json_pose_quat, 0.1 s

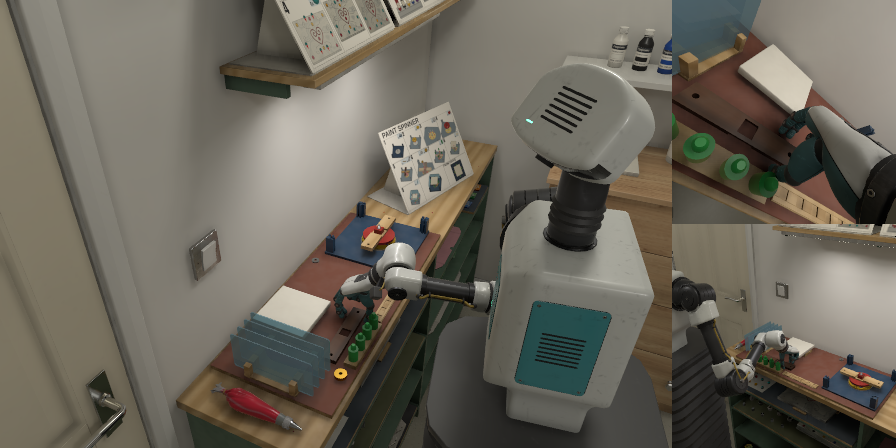R 379 -341 30, 0 0 -100, 99 -14 0, 52, tips 15 14 124, 24 80 126, 6 80 125, -10 41 66, -21 39 59. Base. Camera 118 659 970, 25 -81 -54, -96 -29 -1
{"arm": {"position": [0.379, -0.341, 0.030], "rotation": [0.001, 0.754, 0.657, 0.001], "gripper": 0.052, "thumb": [0.015, 0.014, 0.124], "index": [0.024, 0.080, 0.126], "middle": [0.006, 0.080, 0.125], "ring": [-0.010, 0.041, 0.066], "little": [-0.021, 0.039, 0.059]}, "base": [0.000, 0.000, 0.000]}

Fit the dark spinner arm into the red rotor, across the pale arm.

{"arm": {"position": [0.378, -0.342, 0.027], "thumb": [0.015, 0.013, 0.124], "index": [0.024, 0.081, 0.126], "ring": [-0.010, 0.040, 0.065]}}
